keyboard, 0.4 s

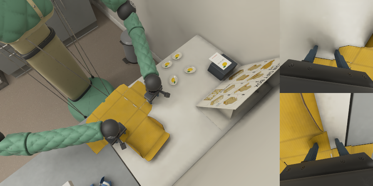R -205 947 177, 1 100 1, -66 2 -75, 55. L -5 955 410, 0 100 1, -65 1 -76, 56. Base. Camera 967, -9 90 43, 100 10 0

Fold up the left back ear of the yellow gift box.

R> d1 L> a2 r15 s3
